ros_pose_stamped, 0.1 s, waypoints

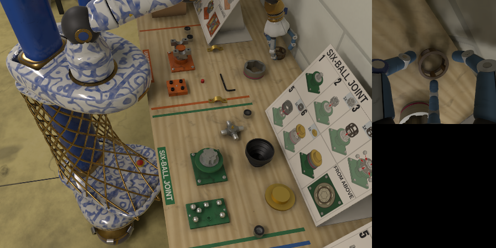R 536 529 30, 24 14 -96, 86 -50 14, 69, tips 0 -42 146, 37 22 146, -37 21 146. Base. Camera 751 -594 867, -32 56 -77, 87 49 0
pose: {position: {x: 0.5360, y: 0.5293, z: 0.0296}, orientation: {x: -0.853, y: -0.502, z: -0.141, w: 0.000}}
gripper: {position: 0.0695}
thumb: {thumb_x: 0.0000, thumb_y: -0.0424, thumb_z: 0.1460}
index: {index_x: 0.0371, index_y: 0.0216, index_z: 0.1463}
middle: {middle_x: -0.0372, middle_y: 0.0214, middle_z: 0.1464}
base: {forward: 0.0000, left: 0.0000, turn_left: 0.000}

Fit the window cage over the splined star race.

pose: {position: {x: 0.5378, y: 0.5304, z: 0.0224}, orientation: {x: -0.856, y: -0.498, z: -0.143, w: 0.000}}
gripper: {position: 0.0706}
thumb: {thumb_x: 0.0000, thumb_y: -0.0430, thumb_z: 0.1459}
index: {index_x: 0.0369, index_y: 0.0216, index_z: 0.1463}
middle: {middle_x: -0.0375, middle_y: 0.0215, middle_z: 0.1464}
base: {forward: 0.0007, left: 0.0000, turn_left: 0.000}
